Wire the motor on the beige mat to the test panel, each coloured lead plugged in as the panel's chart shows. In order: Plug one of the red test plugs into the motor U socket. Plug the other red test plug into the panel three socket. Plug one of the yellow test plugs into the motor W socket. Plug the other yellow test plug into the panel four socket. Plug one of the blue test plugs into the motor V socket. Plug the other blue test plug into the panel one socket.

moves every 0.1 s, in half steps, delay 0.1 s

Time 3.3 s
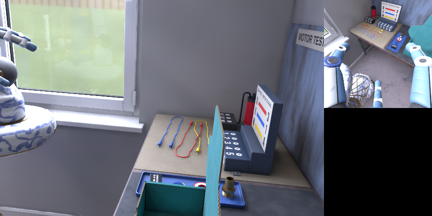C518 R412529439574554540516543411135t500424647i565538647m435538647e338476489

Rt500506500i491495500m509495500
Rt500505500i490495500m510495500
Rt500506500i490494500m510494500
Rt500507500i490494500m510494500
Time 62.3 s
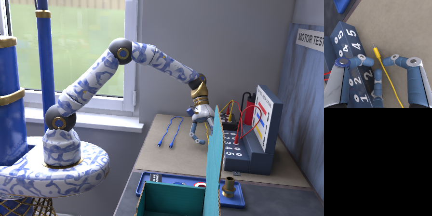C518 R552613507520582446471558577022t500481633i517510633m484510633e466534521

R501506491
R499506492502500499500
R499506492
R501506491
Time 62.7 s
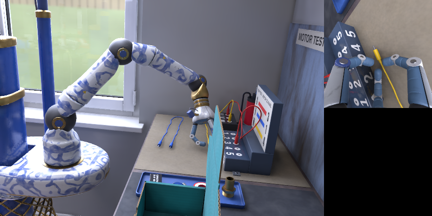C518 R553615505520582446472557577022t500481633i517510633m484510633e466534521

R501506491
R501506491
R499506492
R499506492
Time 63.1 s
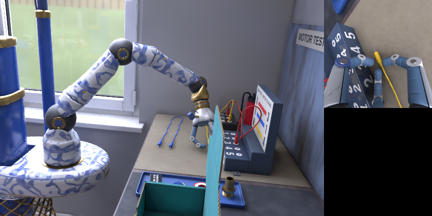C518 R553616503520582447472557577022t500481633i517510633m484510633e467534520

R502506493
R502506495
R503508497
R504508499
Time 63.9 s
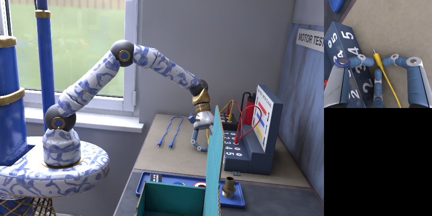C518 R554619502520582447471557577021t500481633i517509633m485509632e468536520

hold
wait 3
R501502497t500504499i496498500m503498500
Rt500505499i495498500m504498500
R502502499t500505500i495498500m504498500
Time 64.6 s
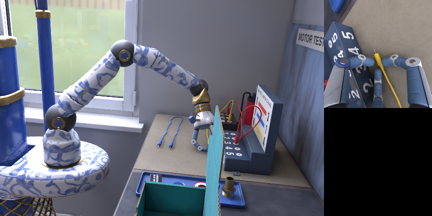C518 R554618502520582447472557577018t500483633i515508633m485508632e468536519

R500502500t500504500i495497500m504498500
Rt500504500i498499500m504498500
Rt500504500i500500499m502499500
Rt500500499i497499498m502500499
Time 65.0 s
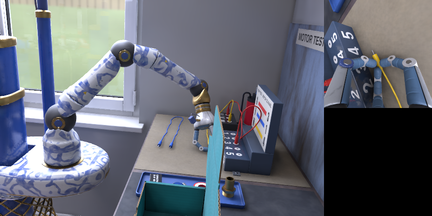C518 R554619502520582447472557577009t500488633i511506633m488506633e468536520

Rt500502498i494497496m505498497
Rt500502498i493496496
Ri493496496m505498497
R500494500t500503499m506498496
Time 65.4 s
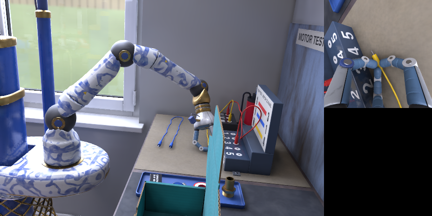C518 R554619502520582447472557577007t500490631i511506633m489505632e468536520

R500486500t500503499i492496495m507497496
R500476500t500503499i491496494m508497495
R499468498t500503499i490495494m509497495
R499456498i491495494m508497495
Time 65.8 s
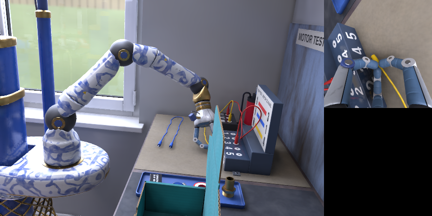C518 R554615502520582447471557577003t500492630i509504632m490504632e468535519

R502450499t500503499m508497495
R500466500i491496494
hold
Rm509497495
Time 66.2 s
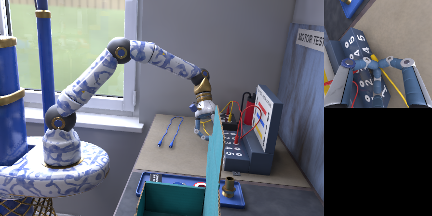C518 R554607502520582447472557577002t500493630i509504632m490504632e465533519

hold
hold
hold
R501486497514518491500
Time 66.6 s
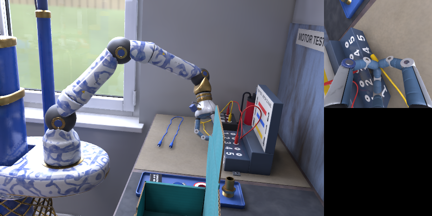C518 R554607502520582447472557577002t500493630i509504633m490503633e465533519

R502472495526536485500
R504468492531542481500i492496495m508498495
R505470490533544480500t500502499i493497495m507498495
R506470485533544480500
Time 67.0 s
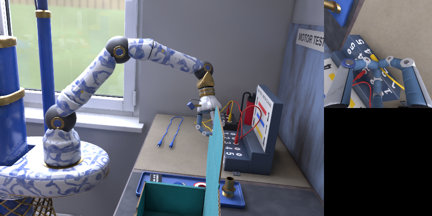C518 R555603501518589458498543590002t500493630i508504633m490504633e465532516

R507472483532544483500t500502500m506498496
R510474480532542483500t500502499i492497495m507498495
R511474477531542481500
R512474473533544480500
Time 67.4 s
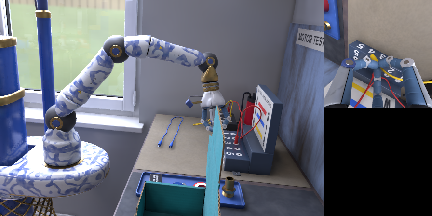C518 R556597497520595474533519593002t500493630i508504633m490504633e463531511

R513476470533544480500
R516476465531542481500
R517478464531542481500t500503499i491496494m508497494
R519482468534544482500t500502499i492496494m507497495
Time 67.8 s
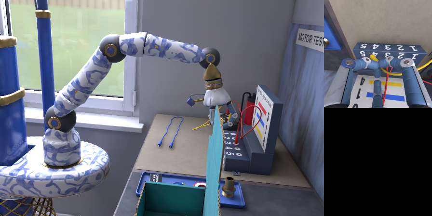C518 R560592491528595489561491578001t500493630i508504633m490504633e461530505

R520484472533544480500t500502500i493497495m507498496
R518490477531542481500t500502499i492496494m507497495
R515496482531542481500t500503498i491496493m508497494
R516502490531544481500t500504498i490495493m509496493
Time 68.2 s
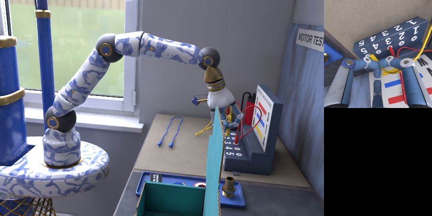C518 R564589486538592501578467554001t500493631i508504633m491504633e460529500

R516504497531542481500
R522512501531542481500
R528518503528538484500
R532520506516522490500
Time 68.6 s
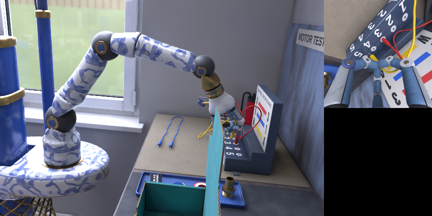C518 R569590485554584508583446512001t500493631i508504633m491504633e457527498

R531518504505506496500
R520510504
R507502502
hold
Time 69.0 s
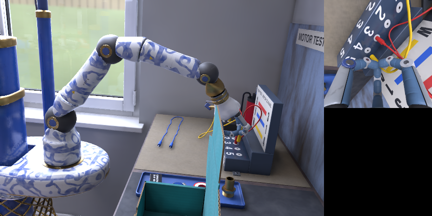C518 R574593486556582508582443505001t500493631i508504633m490504633e460530498

hold
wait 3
R500504500502500495500
R497508499503500490500
R497508499502500489500
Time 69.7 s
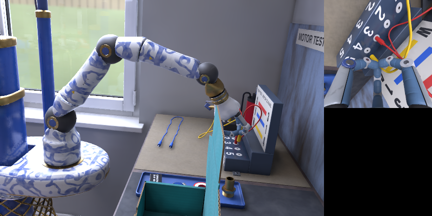C518 R574594486558581509581442505001t500493631i508504633m490504633e460529498

R498508501501500489500
R497510499
R497510499501500497500
R500510500
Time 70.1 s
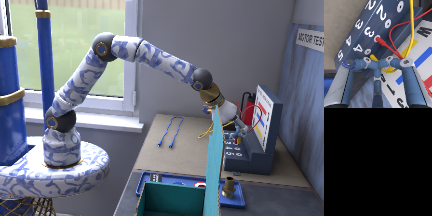C518 R574596486563577509577436504001t500493631i508504633m490504633e457528497

R500510500
R500508500
R500508500
R500508500t500502500i492497495m507497496
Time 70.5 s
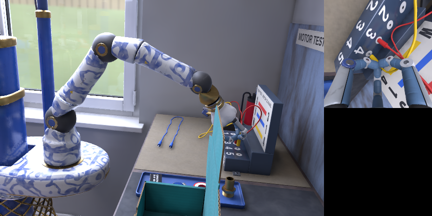C518 R574598486563577510577436504001t500494631i508504633m491504633e457528496

R500508500t500502499m507497495
R500508500t500503499i491496494m508496495
Rt500503498i490495493m509496494
Rm510495493
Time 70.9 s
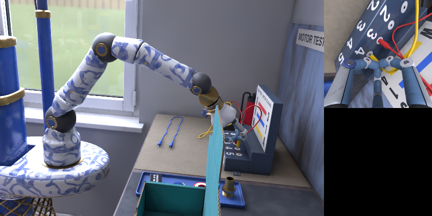C518 R574598486564576510576436504001t500494631i508504634m490504633e458528496

hold
hold
Rt500504498i490495492
R500506500
R500514500
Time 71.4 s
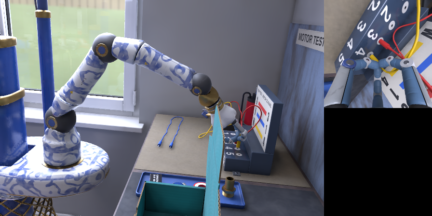C518 R574599486564577510577436504001t500494631i508504634m490504633e458528496

R500520500
R501526502
R501532502
R503536501
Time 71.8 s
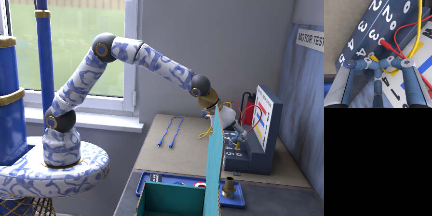C518 R574600486564576509576435504001t500495630i509505633m491506633e458528495

R505532502
R503530501t500499501i492494496m506495497
R503524501
R504516501
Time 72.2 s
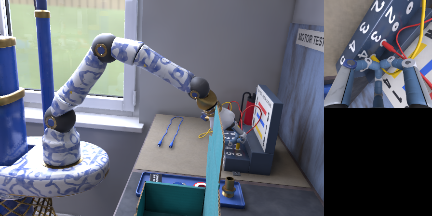C518 R574601486565576509576435504002t500496629i509507632m490507632e458529495

R504506501i493494497m506495498
R504498501
R504494501i492495496m507496497
Rt500502500i491495495m507496496
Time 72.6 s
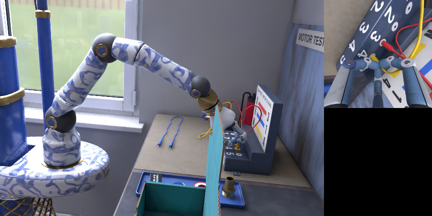C518 R574601486564576510576436504002t500495630i509505633m491505632e458529495

Rt500503499i491496494m508497495
Rt500504498i490496493m509497494
Ri489495492m509496493
Rt500503498i491496493m508497494
Rt500497500i498500496m502500497
Rt500490501i505504498m495504499
Rt500488502i508506499m493506499
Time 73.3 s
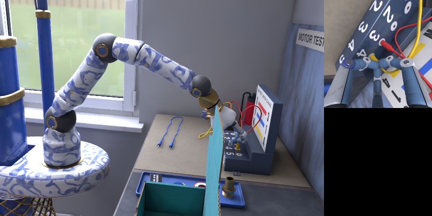C518 R574600486563577510577436504002t500492631i509503633m491504632e458529495

Rt500489503i508507501m492506501
Rt500495501i507505501m495503501
Rt500499500i505504501
hold
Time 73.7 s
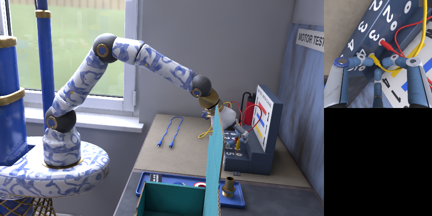C518 R574600486563577510577436504023t500480633i517510632m483509633e458529495

R492496501
R478488497
R462476494497498503500
R451468493491490511500i498499500
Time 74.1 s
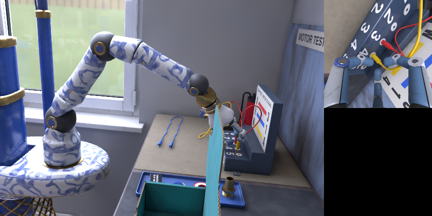C518 R571599486563577510577436504025t500481633i519512633m483509633e456527496

R448464497484482520500i497498500
R451470504478476529500
R448478520476472536500
R439490538473470539500
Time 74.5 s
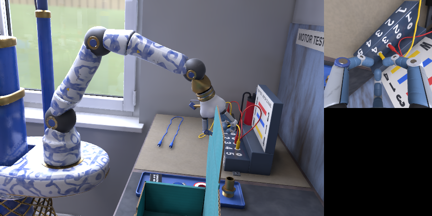C518 R561593486552585508583447519023t500481633i517510633m483509633e451524498

R432498555472470537500
R431504564472470537500
R433508565472470537500
R437510564472470537500
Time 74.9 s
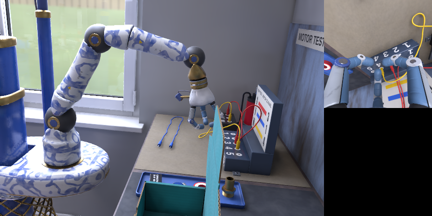C518 R545592497524597497585480548022t500481633i516510633m483509633e449522505

R436510566473470539500
R433512569473472539500
R434516567472472537500
R438522559472470537500
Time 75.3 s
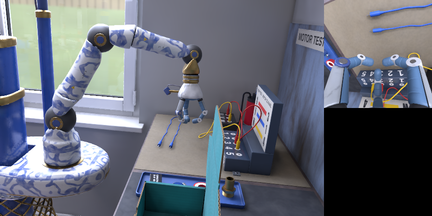C518 R530595511501598481574512566022t500481633i516510633m483509633e450522511

R450530545473470539500
R465538527473470539500
R478546510474472536500
R488556496477474531500
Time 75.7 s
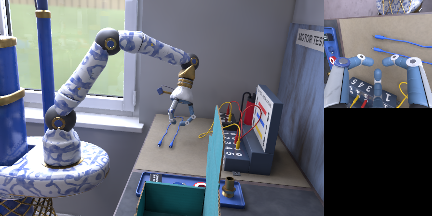C518 R520602519482590460550544575022t500481633i516510633m483509633e455526518

R492556490482482523500
R494546489491492511500
R495530491
hold
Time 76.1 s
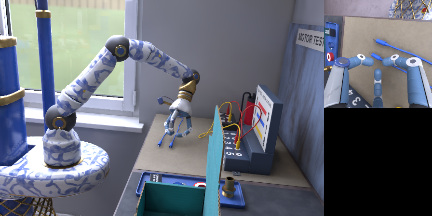C518 R518612516475582448535558574022t500481633i516510633m483509633e463532522

R500502500
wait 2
R499502498
R497504497
R496506495
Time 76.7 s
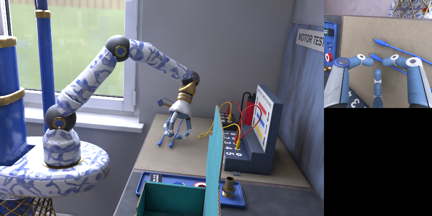C518 R518613516475582448535557574022t500481633i516510633m483509633e463532522

R496506493
R496508493
R494508496
R494506496
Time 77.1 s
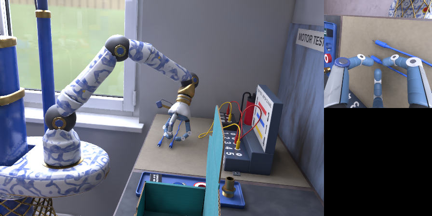C518 R517615515475582448536557574022t500481633i516510633m483509633e463532522

R496506495499502498500
R498508494
R498508494
R498508494
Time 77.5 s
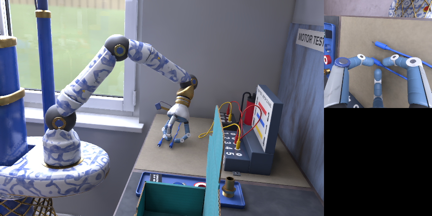C518 R517616514475582448537557573022t500481633i516510633m483509633e463531521

R501508496
R503508497
R503508497
R503510497
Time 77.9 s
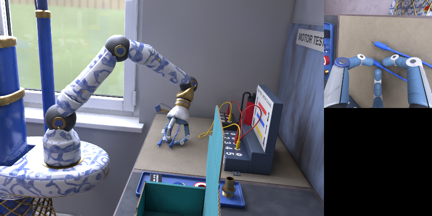C518 R517618513475582448537557573022t500481633i516510633m483509633e463532521

R500500500
R499498498m500501500
hold
hold
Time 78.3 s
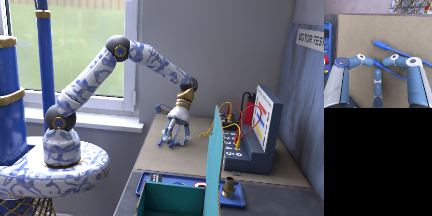C518 R517619513475582449537557573022t500481633i517510633m483509632e463532521

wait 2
R500502500t500502500i498499500m502499500
Rt500505500i495497500m504498500
hold
R499502498t500505500i495498500m504498500
Rt500504500i495498500m504498500
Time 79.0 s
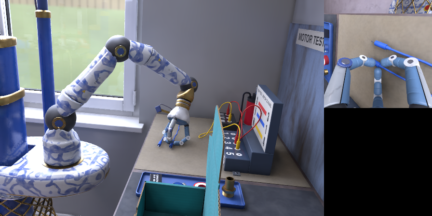C518 R517619513475582448537557573014t500485633i513507633m486507632e463532521

Rt500504500i495498500m504498500
Rt500499500i495497500m500501500
R500502500t500501499i498499498m502499498
Rt500503498i495497495m506497496
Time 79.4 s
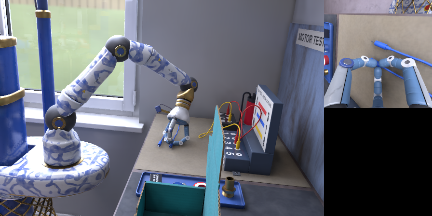C518 R517619513475582448537557573009t500488633i509505634m488507633e463532521

hold
R499494498m505497497
R499486498i494499496m506497496
R500476500i494499496
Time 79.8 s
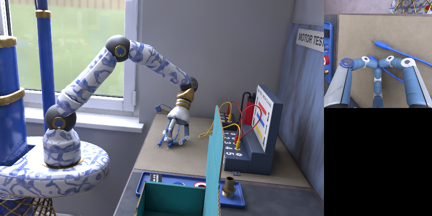C518 R517618512475582448537557573005t500490631i509504632m489505632e463532521

R501468502
R500458500t500502499i494497496m505498497
R500452500
R500466500
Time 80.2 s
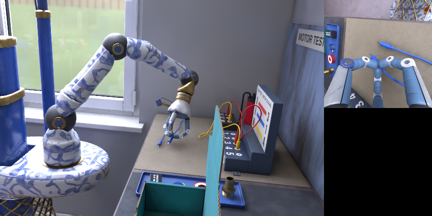C518 R517612513475582449537557573004t500491631i509504632m490505632e461530521

R500488500
Rm506498497
hold
R503496501502502499500
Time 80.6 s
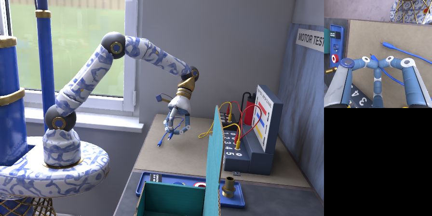C518 R517608513475582448537557573004t500491631i509504632m490505632e460529520

R512482517509510489500
R525468536516520478500t500501500
R535460552522530471500
R540460560524534466500t500502500i493498496m506498496
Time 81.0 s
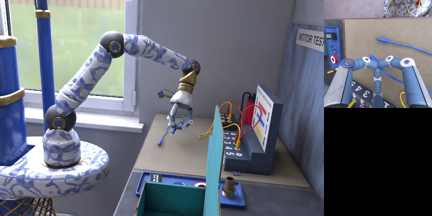C518 R521603518479588458550547573003t500492630i509503632m490504632e459528520

R544464567526536464500t500502499i492498495m507497495
R544468572526534464500t500503499i491497495m508497495
R545476576526534466500i491497494
R544480580528536463500
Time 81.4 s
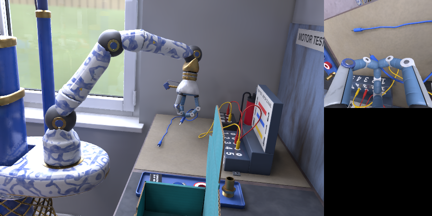C518 R530596533495597478576518563002t500493630i509503632m490504632e457527520

R544484580528536463500t500503498m509496494
R544484580528534463500
R550486584528534463500
R556486589528536463500i490496494
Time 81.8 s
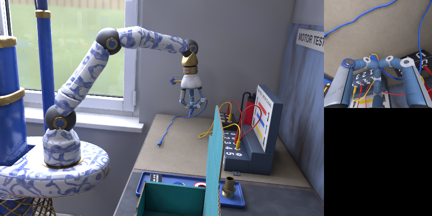C518 R541592551518598496590485541002t500493630i509503632m490504632e455526523

R559486586528536463500
R559488575526534464500
R571488565524532464500
R584490554523530467500
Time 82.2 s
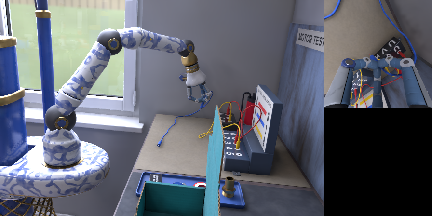C518 R552590566540592505590460515002t500493631i508503633m490504632e455527528

R598498534519524475500
R604504513512516481500
R588516485
R563526468502502493500
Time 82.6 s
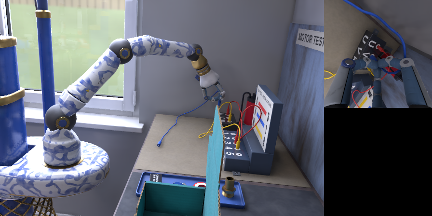C518 R573588574556582508583444493002t500493631i508503633m490504632e464536534

R543526464i492497494m508497495
R528520471t500502499i492498495m507498496
R516510484i493498495
R506504494500500500500
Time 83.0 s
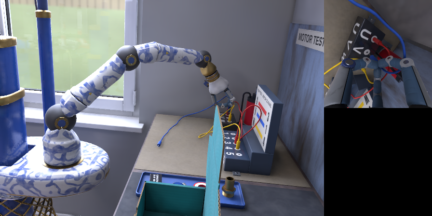C518 R583593568559581508581442492002t500493631i508503633m490504633e471542533

hold
hold
hold
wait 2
R499504498498500494500
